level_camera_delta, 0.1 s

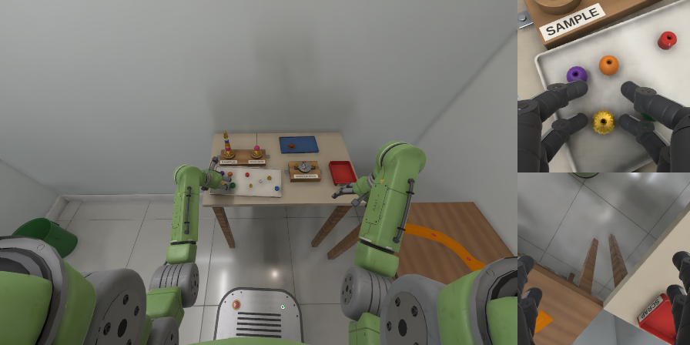R 328 596 290, 0 100 -1, -60 0 80, 126, tips 18 -74 147, 18 74 147, -18 74 147, -18 -74 147. L -164 719 492, 27 81 52, 88 1 -47, 31, tips 18 23 147, 18 -23 147, -18 -24 146, -18 23 146. Base. Camera 1530, 0 80 59, 100 0 0

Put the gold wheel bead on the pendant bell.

R500500500 L500488500500501500501t500500500i500500500m500500500r500500500 B500500500
